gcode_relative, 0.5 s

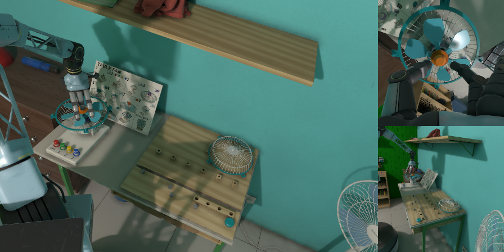R 733 -24 234, -3 -1 -100, -97 -25 4, 44, tips 0 -35 176, 30 125 157, 0 33 178, -30 124 157. Camera -314 -244 1151, 67 -22 -71, -18 -97 14

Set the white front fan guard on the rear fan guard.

G91 G1 X0.0 Y0.0 Z0.0 A0.0 B0.0 C0.0 S152.3
M100 (thumb) 0.0 -54.0 1.6
M100 (middle) 0.0 57.9 0.3
